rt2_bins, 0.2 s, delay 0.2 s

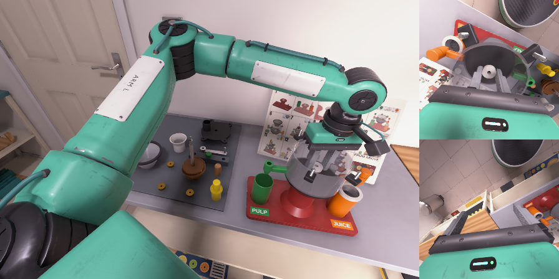R 361 -390 380, 0 0 -100, 0 100 0, 110. L 559 20 196, 1 1 -100, -58 81 0, 31. Base. Head 36 40. Camera 123 48 565, 62 45 -64, 59 -81 0

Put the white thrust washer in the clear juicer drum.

0 128 128 128 128 128 128 0 127 128 122 128 128 128 205 128 128 128 128 128
